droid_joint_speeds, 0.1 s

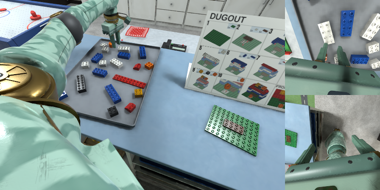R joints 158 75 -99 129 -112 148 -141, 340 -323 296, 0 0 -100, -63 -78 0, 110. L joints 88 64 -59 39 111 -112 -64, 520 670 53, 1 0 -100, -95 -30 -1, 30. Torso joints 179. Base. Head 50 51. Camera 191 57 444, 41 48 -78, 76 -65 0

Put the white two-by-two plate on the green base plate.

[0.01, 0.01, 0.00, 0.01, 0.00, 0.01, 0.00, 0.00, -0.01, 0.02, 0.00, 0.03, 0.01, 0.00, 0.02, 0.73, 0.000, -0.060, 0.206, 0.01, 0.00, 0.00]
